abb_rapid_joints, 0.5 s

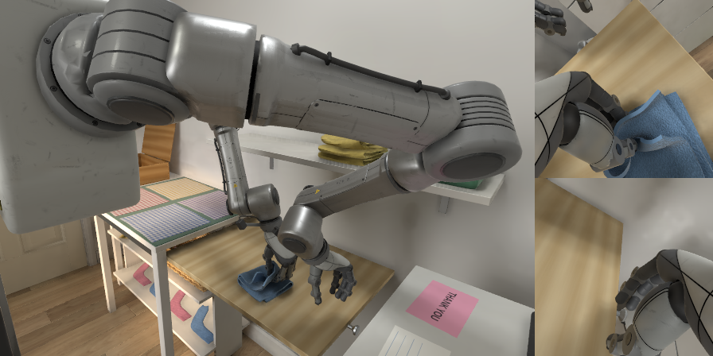R joints 66 54 -104 116 -158 70 -62, 498 -238 816, 0 0 -100, 97 -26 0, 39, tips 14 23 134, 25 78 135, 6 79 135, -11 79 132. L joints 89 12 -137 92 37 -17 58, 515 -44 770, 8 35 -93, -10 93 34, 3, tips 17 -43 133, 25 -62 135, 7 -63 135, -11 -61 131. Torso joints 818. Base. Camera -69 -563 1299, 70 66 -29, 69 -72 2
T_ROB_R: MoveAbsJ [66.2,54.2,-103.7,115.8,-158.3,69.9,-61.8], vmax, fine, tool0;
T_ROB_R: g_MoveTo 39.1;
T_ROB_R: Set_thumb [14.0,23.0,134.2];
T_ROB_R: Set_index [24.7,77.9,135.2];
T_ROB_R: Set_middle [6.4,78.8,135.1];
T_ROB_R: Set_ring [-11.3,79.1,131.6];
T_ROB_L: MoveAbsJ [88.7,11.6,-136.6,91.8,37.0,-16.7,58.1], vmax, fine, tool0;
T_ROB_L: g_MoveTo 3.5;
T_ROB_L: Set_thumb [17.5,-43.1,132.6];
T_ROB_L: Set_index [24.6,-62.5,134.7];
T_ROB_L: Set_middle [6.5,-63.0,134.7];
T_ROB_L: Set_ring [-11.1,-61.5,131.4];
Set_torso [818.0];
Set_base [0.0,0.0,0.0];

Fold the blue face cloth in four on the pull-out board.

T_ROB_R: g_MoveTo 39.3;
T_ROB_R: Set_thumb [14.1,22.8,134.2];
T_ROB_R: Set_ring [-11.3,78.5,131.5];
T_ROB_L: MoveAbsJ [85.0,12.9,-130.7,90.9,40.7,-19.4,49.4], vmax, fine, tool0;
T_ROB_L: g_MoveTo 22.4;
T_ROB_L: Set_thumb [15.4,-32.2,134.6];
T_ROB_L: Set_index [24.6,-68.9,135.3];
T_ROB_L: Set_middle [6.5,-69.2,135.4];
T_ROB_L: Set_ring [-11.1,-69.3,131.5];
